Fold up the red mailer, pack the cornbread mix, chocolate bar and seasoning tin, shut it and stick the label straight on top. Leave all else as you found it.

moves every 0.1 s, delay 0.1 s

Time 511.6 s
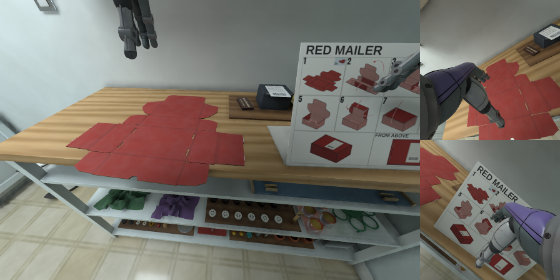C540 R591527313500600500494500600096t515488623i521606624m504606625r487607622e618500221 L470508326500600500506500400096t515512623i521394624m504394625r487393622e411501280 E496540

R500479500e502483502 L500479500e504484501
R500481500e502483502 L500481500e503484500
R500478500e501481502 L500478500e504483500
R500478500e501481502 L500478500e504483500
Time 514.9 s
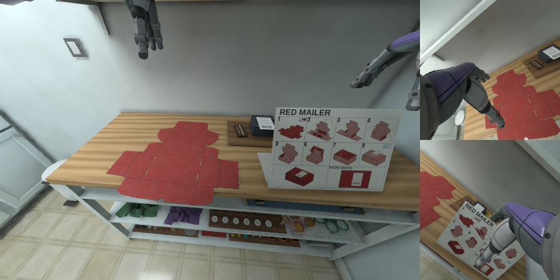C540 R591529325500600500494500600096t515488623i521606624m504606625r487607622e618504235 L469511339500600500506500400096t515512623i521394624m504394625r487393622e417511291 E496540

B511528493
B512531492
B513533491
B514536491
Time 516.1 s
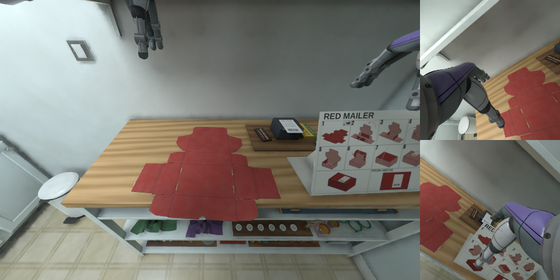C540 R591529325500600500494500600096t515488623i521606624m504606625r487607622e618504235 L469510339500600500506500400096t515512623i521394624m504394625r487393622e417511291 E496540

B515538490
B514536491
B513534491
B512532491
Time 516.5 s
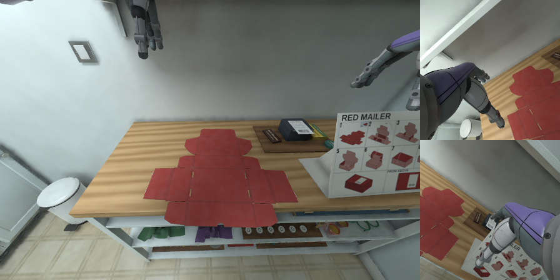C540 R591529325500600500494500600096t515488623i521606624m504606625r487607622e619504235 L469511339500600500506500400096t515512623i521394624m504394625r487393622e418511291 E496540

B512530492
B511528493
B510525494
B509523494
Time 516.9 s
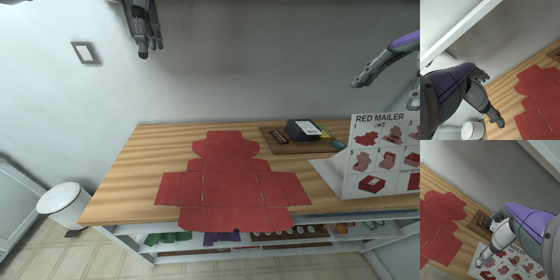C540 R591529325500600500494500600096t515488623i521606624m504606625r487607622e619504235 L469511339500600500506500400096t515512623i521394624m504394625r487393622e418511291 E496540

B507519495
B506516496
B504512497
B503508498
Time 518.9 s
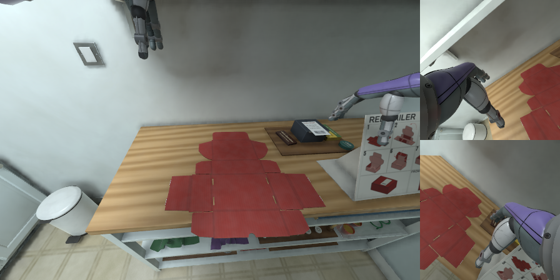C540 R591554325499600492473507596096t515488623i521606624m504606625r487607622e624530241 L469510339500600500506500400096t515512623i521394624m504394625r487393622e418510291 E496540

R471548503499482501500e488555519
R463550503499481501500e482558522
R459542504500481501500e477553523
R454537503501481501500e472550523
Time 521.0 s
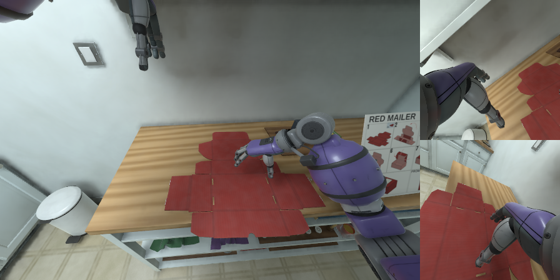C540 R536598328500600500411500546096t515489623i521604625m504606625r487605622e589588266 L467518341501600501497501400096t515512623i521394624m504394625r487393622e411514289 E496540

R501519500501500499500t500501500 L489548514503518498500
R501519500t500502500r500498500 L489548514503518498500
R500518499t500504501i500502499r500498500 L489548514503517498500
R500518499t500511502i500498500m500497500r500497500 L489548514502517498500
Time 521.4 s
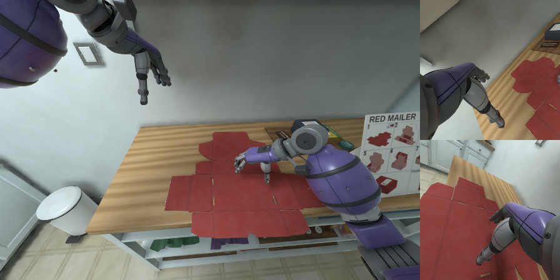C540 R536606328500600500411500546093t515492624i521599626m504602625r488603622e589591262 L463538347503600505471505404096t515512623i521394624m504394625r487393622e400529284 E496540

R501519500t500502500i500501499 L489548514502517499500
R501517500i500502499 L489548514503517499500e490525488
R501513500 L489547514503517498500
R500509500 L489547513503517498500
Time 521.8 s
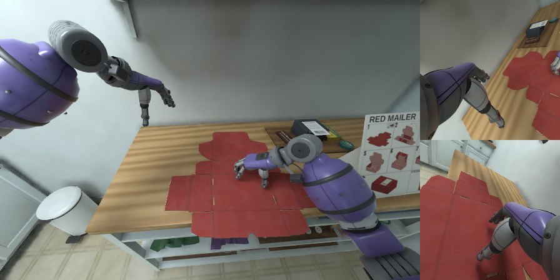C540 R536614328500600500411500546084t515497625i521595627m504599625r488600622e589593258 L458558353506600507448509415096t515512623i521394624m504394625r487393622e396541279 E496540

R500507500t500499500 L489548514502517498500
R500507500 L489547514502517499500
R500507500t500508501m500497500 L489548514503518499500
R500506500t500499500i500507498m500499500 L489548514503518499500
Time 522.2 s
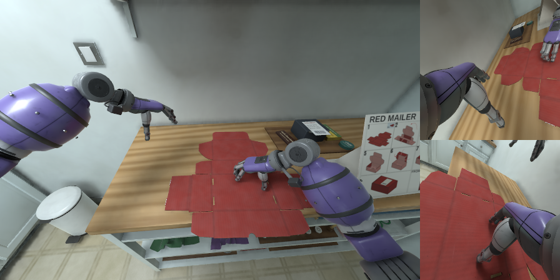C540 R537617328500600500411500546087t515495624i521595627m504599625r488600622e588594257 L454578359511599507429513431096t515512623i521394624m504394625r487393622e396551277 E496540

R500506500t500499500i500504498 L489546514503516499500
R500506500i500504498m500501500 L491542513503515499500
L495526508502510500500
L498509503
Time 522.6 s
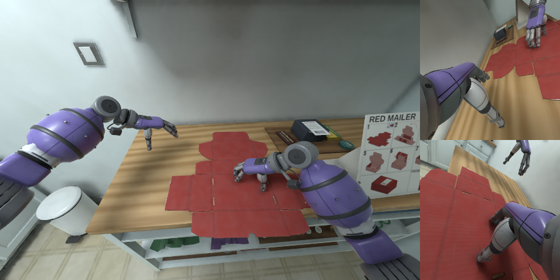C540 R536619329500600501411499546086t515495625i521596627m504597625r488600622e588594257 L450598365515599508415517450096t515512623i521394624m504394625r487393622e404560281 E496540

hold
Rt500501500i500508498
Rt500506501i500505499m500500501 L500500501
Rt500510502i500502500m500499501
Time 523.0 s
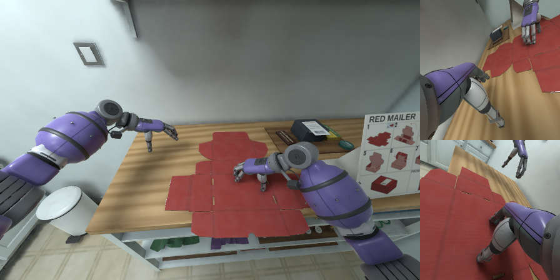C540 R536619329499600502411499546086t515495625i520596627m504597625r488600622e588594256 L449600365515599508413517454096t515512623i521394624m504394625r487393622e405560282 E496540

R499505500t500511502m500498501
R493504502
R486503505t500511501i500498500
R479503507499499500500t501510500i500499500
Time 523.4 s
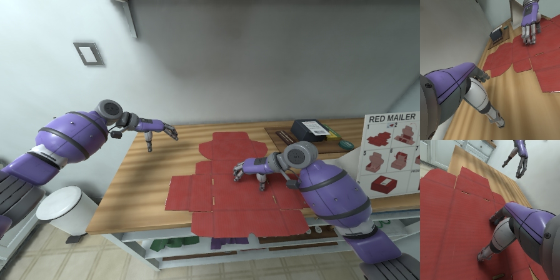C540 R536619329500600501411499546081t515499626i520597627m504594625r488600622e587594257 L449600366515599508413517453096t515512623i521394624m504394625r487393622e405560282 E496540

R475503508t501506500i500501499
R473503509499499500500t501502500i501505499m500503500
R473503510t500498500i501507498m500504500
R473504510500499500500t500496500i501508498
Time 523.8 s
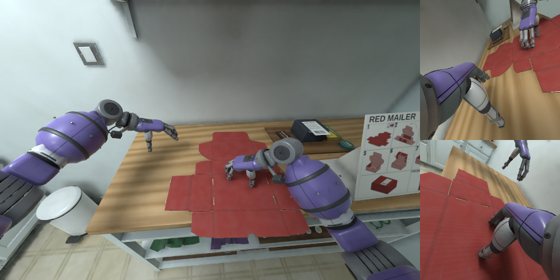C540 R526618332500600500411500545073t515504626i520591628m504593625r488600622e582595263 L449600366515599508413517453096t515512623i521394624m504394625r487393622e405560282 E496540

R473503509500499500500t500496499m500504500
R473503509i500506498m500504500
R474503509500499499500t500498499i500507498
R473503509500498499500
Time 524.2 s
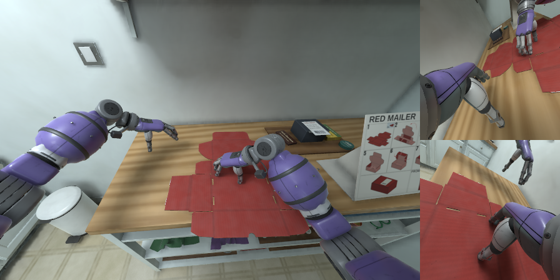C540 R516619336500600501410499544080t515499625i521594628m504595625r488600622e574596269 L449600366515599508413517453096t515512623i521394624m504394625r487393622e405560282 E496540

R473503509t500498500
R474503509
R476503508
R485503505499499499500
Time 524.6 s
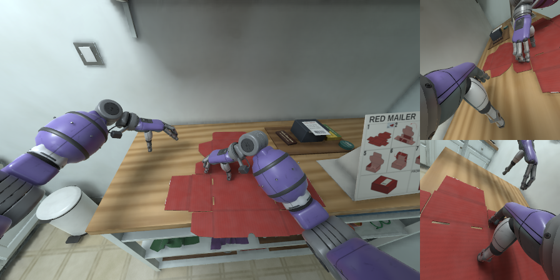C540 R505619340500600501410499543083t514497625i520595627m504596625r488600622e566595274 L449600366515599508413517453096t515512623i521394624m504394625r487393622e405560282 E496540

R493503502
hold
hold
R504491498500502500500e500500499
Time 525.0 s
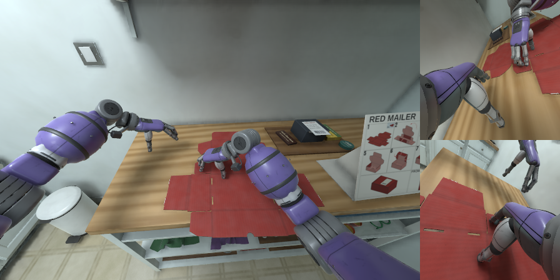C540 R501619342500600501409500542084t515497625i520595627m504596625r488600622e563594276 L449600366515599508413517453096t515512623i521394624m504394625r487393622e405560282 E496540

R511480497499505499500e504499499
R526480495500511499500t500498500i501505498m500502500
R541488492500515499500
R550495490499517500500m500501500
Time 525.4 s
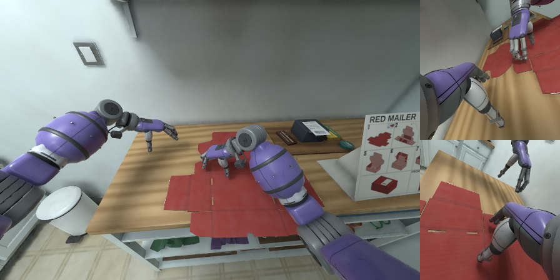C540 R506613340500600501413500549086t515496625i521596627m504598625r488600622e566594275 L449600366515599508413517453096t515512623i521394624m504394625r487393622e405560282 E496540

R552498491499517500500
R552500491499517500500
R552500491499517499500
R552500491499517499500e524500472
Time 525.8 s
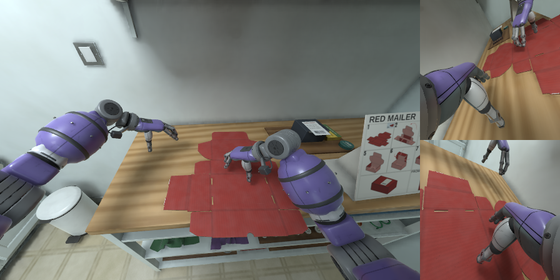C540 R528611336500600500428500569088t514495625i521596627m504599625r488600622e579596264 L449600366515599508413517453096t515512623i521394624m504394625r487393622e405560282 E496540

R554499491500517499500e522499471
R552499491500517500500
R552500491499517500500
R553500490499518499500
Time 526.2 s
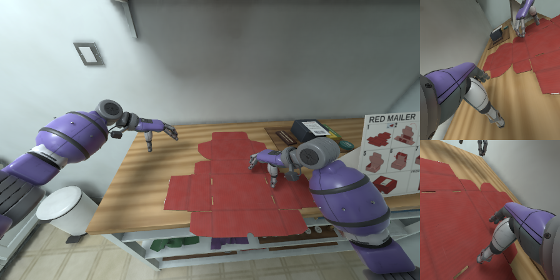C540 R550611332500600500447500585088t514495625i521596627m504599625r488600622e589596252 L449600366515599508413517453096t515512623i521394624m504394625r487393622e405560282 E496540

R553499491499518499500
R554499491500518499500
R553500491500517499500e508498478
R551500490499517499500
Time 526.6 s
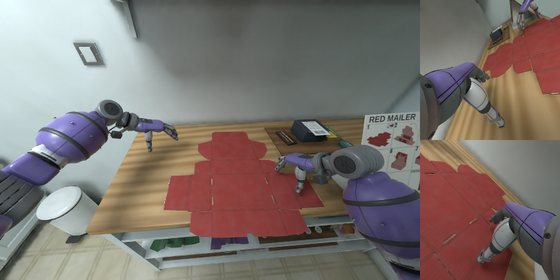C540 R573611328500600499472501596088t514495625i521596627m504599625r488600622e596593240 L449600366515599508413517453096t515512623i521394624m504394625r487393622e405560282 E496540

R552500490499517500500
R550502491500517500500
R544507493500515499500
R528515495499509499500
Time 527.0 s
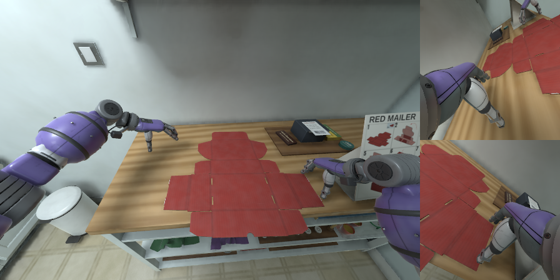C540 R594611324500600499496501600088t515495625i521596627m504599625r488600622e598592233 L449600366515599508413517453096t515512623i521394624m504394625r487393622e405560282 E496540

R511521498499503499500
R502520500
R499513500
R499507500
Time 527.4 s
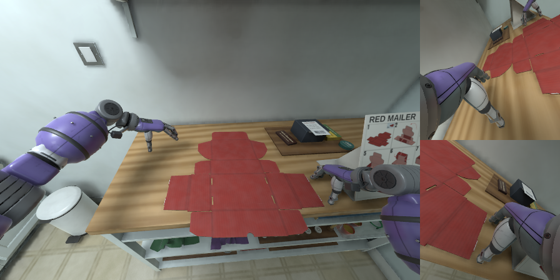C540 R602618322500600498504502600088t515495625i521596627m504599625r488600622e597593230 L449600366515599508413517453096t515512623i521394624m504394625r487393622e405560282 E496540

R499503500i500505498
Ri500506498
Ri500506497
Ri500507496m500500501
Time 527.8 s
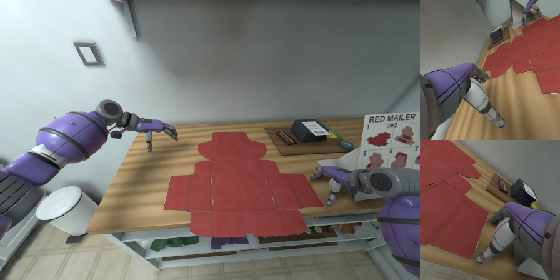C540 R602619323501600498504501600088t515495625i521597627m504599625r488600622e596594229 L449600366515599508413517453096t515512623i521394624m504394625r487393622e405560282 E496540

Ri500507495
Ri501504496
R497503500501500500500i500499500
R494503499503500500500i500496503
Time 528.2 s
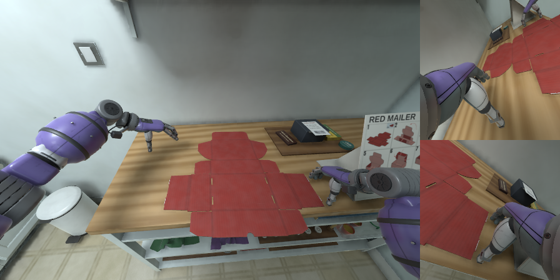C540 R602619323501600499504501600091t514495625i521603623m504598625r488600622e596594229 L449600366515599508413517453096t515512623i521394624m504394625r487393622e405560282 E496540

R490503500m500501501
R487502502501499501500
R482502505500499501500t502500500
R479502508t502501500m501501500
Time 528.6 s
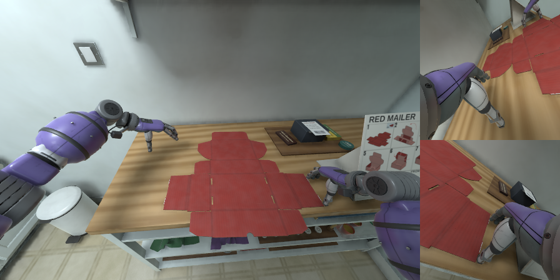C540 R599620323501600503504497600090t514494624i521599625m503599626r488600622e594596228 L449600366515599508413517453096t515512623i521394624m504394625r487393622e405560282 E496540

R477502509t502507502i500497501m501499500e491507511
R476502509t501512502i500494501m501497500e490507512
R476502509t501513502i500493501e491506511
R477502509500499500500t502509502i500496501r500495500e492505511
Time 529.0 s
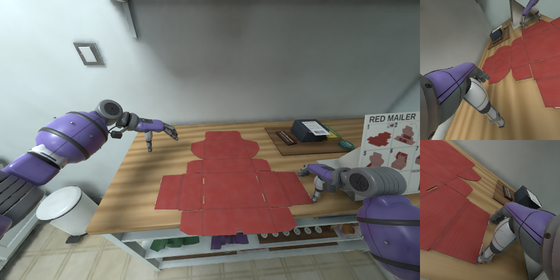C540 R590619326501600502504498600087t513496625i520597626m504599626r488600622e591598232 L449600366515599508413517453096t515512623i521394624m504394625r487393622e405560282 E496540

R476502509t503508501i500498500r500499500e491505510
R476503509500499501500m500499500e490505510
R476503509t504505500e489505510
R477503509t504502500i501501500e489506510
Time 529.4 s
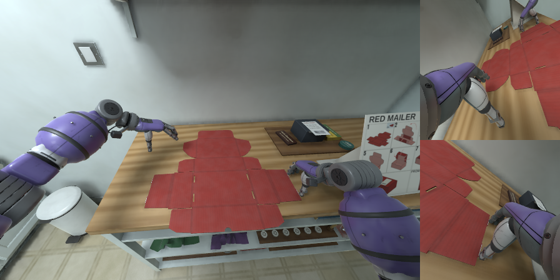C540 R581619330501600502503498600077t511502626i520592627m504596626r488598622e588599237 L449600366515599508413517453096t515512623i521394624m504394625r487393622e405560282 E496540

R476503509501499500500t504500500i501503500m500501500r500501500
R475503509t504498500
R476503509t504498500i500503499
R479503508t504498500m500501499
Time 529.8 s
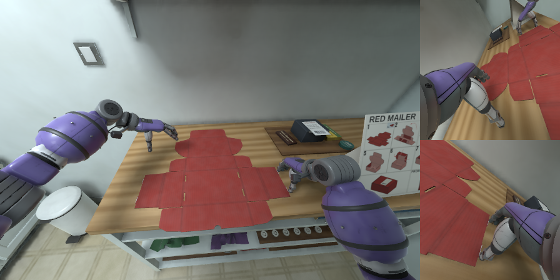C540 R572619334501600502502498600080t511500625i521595627m504596626r488599622e584601242 L449600366515599508413517453096t515512623i521394624m504394625r487393622e405560282 E496540

R486502505t504499500i500502499
R493502502m500501500
R497502501t504500500i500501500m500501500
Rt504500500i500501500
